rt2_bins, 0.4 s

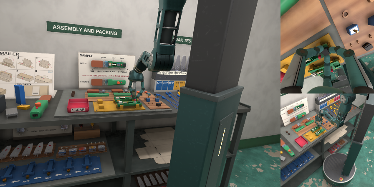R 404 -169 63, -5 2 -100, -100 -7 5, 21, tips 0 -21 153, 12 7 152, -18 10 154. Base. Camera -313 537 357, 67 -70 -27, -70 -71 8

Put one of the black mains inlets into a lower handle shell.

0 128 128 128 128 128 128 195 128 115 130 131 130 130 117 135 131 128 128 128
